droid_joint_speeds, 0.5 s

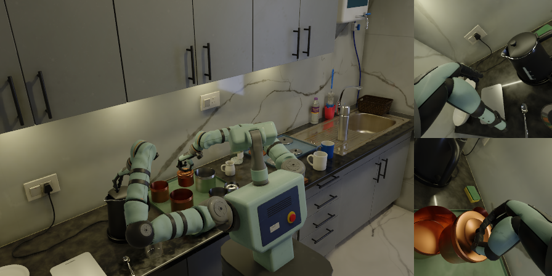R joints 114 44 -80 95 102 -68 63, 540 43 205, 3 3 -100, 78 62 4, 4, tips 15 26 91, 15 48 92, 6 38 53. L joints 150 119 -92 121 144 -138 108, 346 430 349, 0 0 -100, -87 -50 0, 81, tips 13 10 103, 18 -89 104, 3 -90 105. Torso joints 202. Base. Camera -811 911 1060, 74 -55 -39, -62 -79 -5

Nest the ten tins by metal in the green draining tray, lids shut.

[-0.05, -0.39, -0.03, -1.07, 0.13, 0.00, -0.44, 1.00, 0.000, 0.000, 0.000, 0.000, 0.000, 0.000, 0.000, 0.000, 0.000, 0.00, 0.00, 0.01, 0.00, 0.02, -0.02, 0.01, 0.00, 0.000, 0.000, 0.000, 0.000, 0.000, 0.000, 0.000, 0.000, 0.000, -0.003, 0.000, 0.000, 0.000]
